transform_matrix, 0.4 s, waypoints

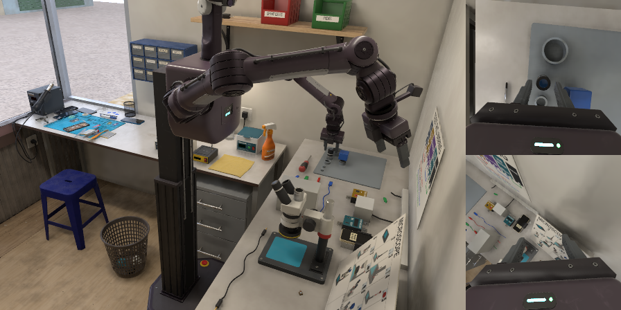R 677 -213 497, 35 31 -88, 68 -74 0, 76. L 425 662 66, 1 34 -94, 100 -3 0, 46. Base. Camera 632 -1124 904, -35 82 -46, 91 41 3
right matrix: 0.652 0.675 0.346 0.677 0.599 -0.738 0.312 -0.213 0.466 0.004 -0.885 0.497; gripper: 0.076
left matrix: 0.027 1.000 0.012 0.425 0.940 -0.029 0.339 0.662 0.339 0.002 -0.941 0.066; gripper: 0.046
base: 0.000 0.000 0.000

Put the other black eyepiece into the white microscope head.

right matrix: 0.652 0.675 0.346 0.677 0.599 -0.738 0.312 -0.213 0.466 0.004 -0.885 0.496
left matrix: 0.027 1.000 0.013 0.425 0.940 -0.029 0.339 0.670 0.339 0.003 -0.941 0.046
